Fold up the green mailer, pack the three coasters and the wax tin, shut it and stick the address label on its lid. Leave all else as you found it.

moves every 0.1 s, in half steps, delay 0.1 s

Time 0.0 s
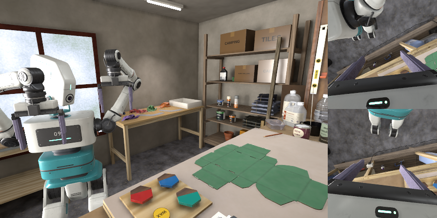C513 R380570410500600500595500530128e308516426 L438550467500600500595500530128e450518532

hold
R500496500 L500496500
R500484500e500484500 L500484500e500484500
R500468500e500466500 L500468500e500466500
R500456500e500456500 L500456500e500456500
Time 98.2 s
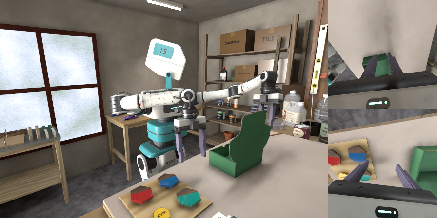C513 R525594419505599486593500537098e447537441 L629578466491597477554486417038e622541550

R406520462495508498500e413520518
R405520460495510498500e419522522
R428516471
R465508488498502501500
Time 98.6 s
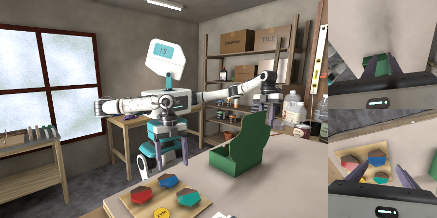C513 R504599410507598481595500531098e428542445 L629578466491597477554486417038e622541550

hold
hold
hold
R502534499
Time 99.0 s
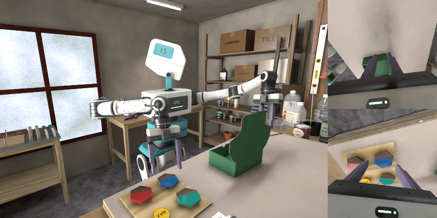C513 R500600408506598480595500530098e425543446 L630578466491597477554486417038e622541550

R504566500
R504560500
R502530499
R500510500
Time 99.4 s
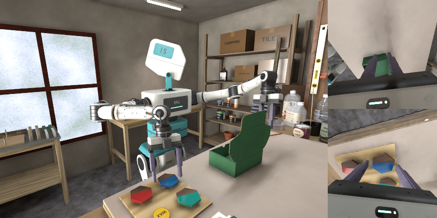C513 R500610408506598480595500530098e425546445 L629578465491597477554486417038e622541550

hold
hold
R500500500500500500460
R500500500500500500460
R500502500500500500460
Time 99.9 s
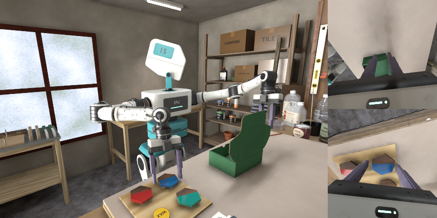C513 R500611408506598480595500530098e425547445 L629578466491597477554486417038e622541550

hold
R500500500500500500460
R500500500500500500490
R500500500500500500490
R500500500500500500490
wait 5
R508460503
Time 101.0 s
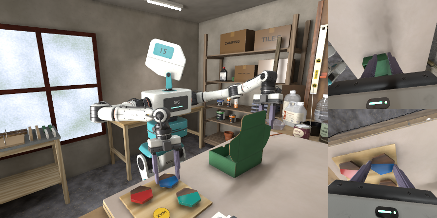C513 R500611408506598480595500530077e425547445 L629578466491597477554486417038e622541550

R521424507
R552430519500504500500e546464489
R577460529500510500500e567468483
R589476532500510500500e582470482
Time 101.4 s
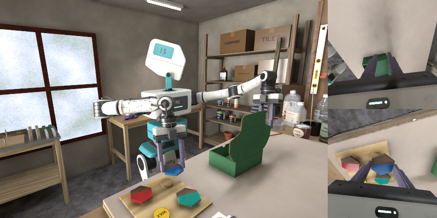C513 R508599411506598480596500527077e430542444 L629578466491597477554486417038e622541550

R594480532500510500500
R594478532500510500500
R592480533499510498500
R592484533499508498500
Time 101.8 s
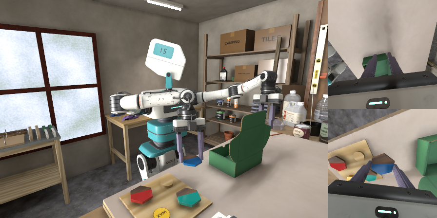C513 R528594418503598480598501520077e449536441 L629578466491597477554486417038e622541550

R592486533499508498500e591482509
R595490534500506500500e593482517
R595496534499506498500
R593500535499506498500
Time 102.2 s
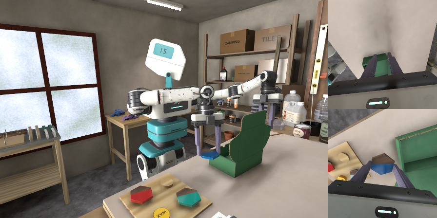C513 R548592426502598480599501514077e469533443 L629578466491597477554486417038e622541550

R593500535499506498500
R593500535499506498500
R592504533499506498500
R581516529499504498500e583510546
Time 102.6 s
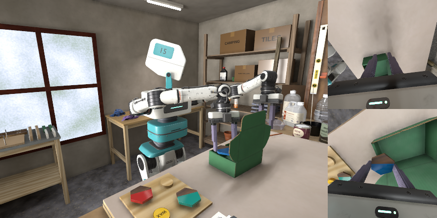C513 R568592434501598479600501509077e490533450 L629578466491597477554486417038e622541550

R568526525499504498500e566512544
R537520513
R512508503
hold
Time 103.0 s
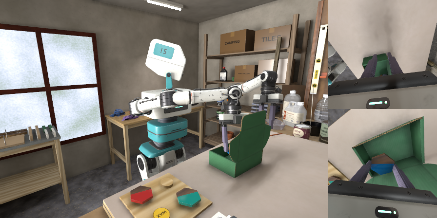C513 R580596438501598479600500506077e505536460 L630578466491597477554486417038e622541550

hold
R500534500
R500568500
R497584499
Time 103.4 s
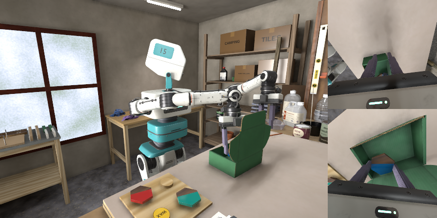C513 R580601438501598479600500506077e504537459 L629578466491597477554486417038e622541549

R500576500
R501552502
R500526500500500500510
R500510500
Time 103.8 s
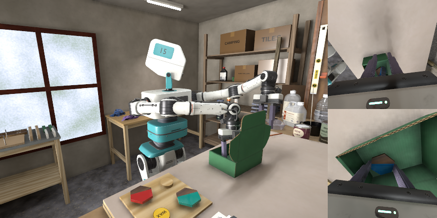C513 R580615438502598479600500506077e504545457 L629578465491597477554486417038e622541550

hold
R500500500
hold
hold
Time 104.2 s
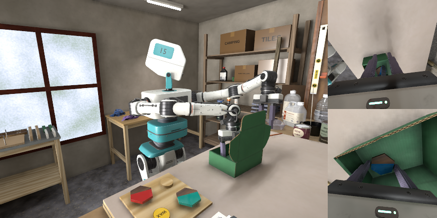C513 R580616438501598479600500506087e504546456 L629578466491597477554486417038e622541550

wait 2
R500458500e503474505
R499416498e503454510
R496400500e501450511
R487408495500500500511e492456506
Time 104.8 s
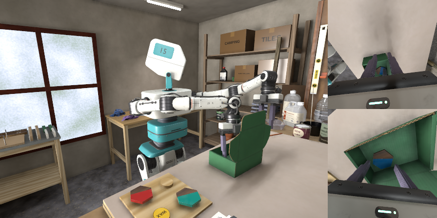C513 R580604438501598479600500506087e504541457 L629578466491597477554486417038e622541550

R461434479e463464484
R431464465501498502500
R415486457501496502500
R412496456500496500500
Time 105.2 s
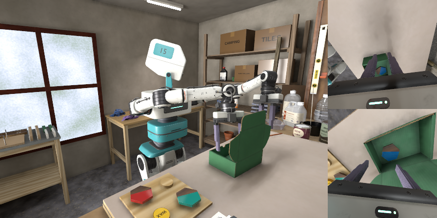C513 R570592433501598479600500507098e496533454 L629578466491597477554486417038e622541550

R412500456500496500500e410496462
R412502456e414498471
R415502453501498502500e420502477
R416504447501496502500e424506481
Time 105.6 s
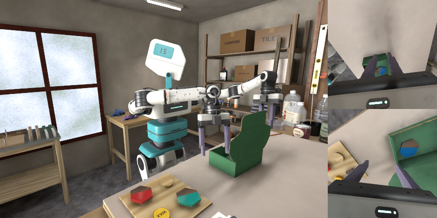C513 R550592423503598479599500510098e476533445 L629578466491597477554486417038e622541550

R425508439
R433514431500498500500
R439518425
R443518423501498502500
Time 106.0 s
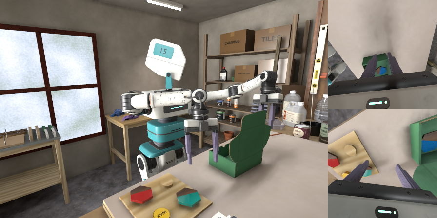C513 R535594409503598479599499512098e461535441 L629578466491597477554486417038e622541550

R443518421e474512497
R443518421498498501500e479508497
R444518423
R447518428500498500500
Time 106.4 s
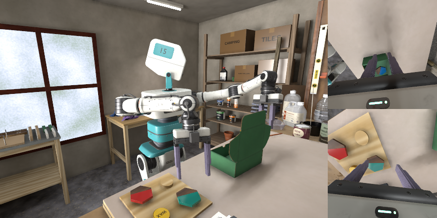C513 R522598391503598480599500514098e455539440 L629578466491597477554486417038e622541550

R466510454500498500500
hold
hold
hold
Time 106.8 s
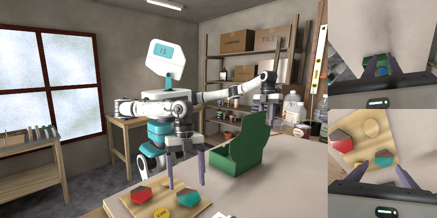C513 R516600383503598480599500515098e453541440 L629578466491597477554486417038e622541550

hold
hold
R502536504
R504568507
R501560506
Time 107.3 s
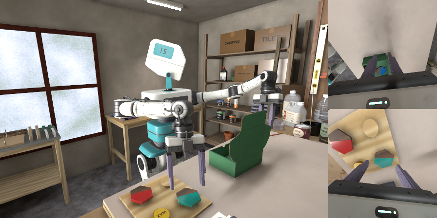C513 R517602384503598480599500515098e453542440 L629578466491597477554486417038e622541549

R502530504
R501510502
hold
hold
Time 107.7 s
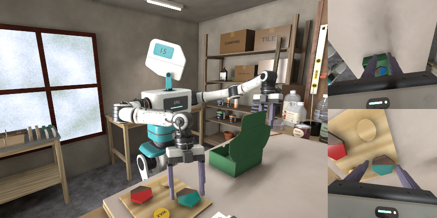C513 R517611385503598480599500515098e452546439 L629578466491597477554486417038e622541550

R499500498500500500460
R500500500500500500460
R500500500500500500460
hold
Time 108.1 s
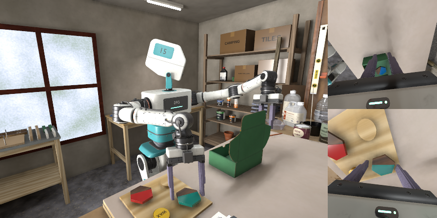C513 R517611384503598480599500515098e452546439 L629578466491597477554486417038e622541550

hold
R500500500500500500460
R500500500500500500490
R500500500500500500490
R500500500500500500490
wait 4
R505462506e502478504
